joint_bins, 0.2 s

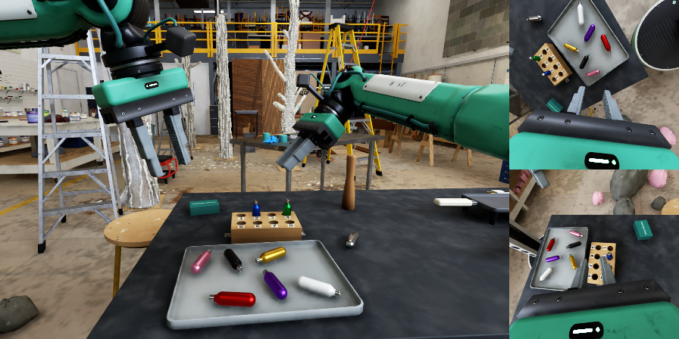R joints 71 44 -58 67 -65 96 -81, 681 -283 161, -17 69 -70, 97 25 0, 23. L joints 95 14 -85 102 -91 82 -48, 526 -88 196, 13 -22 -97, -68 69 -25, 36. Torso joints 621. Camera 129 -193 274, 97 -4 -22, -5 -100 0

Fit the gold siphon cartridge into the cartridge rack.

122 149 133 139 134 136 122 54 115 122 125 125 103 107 192 83 128
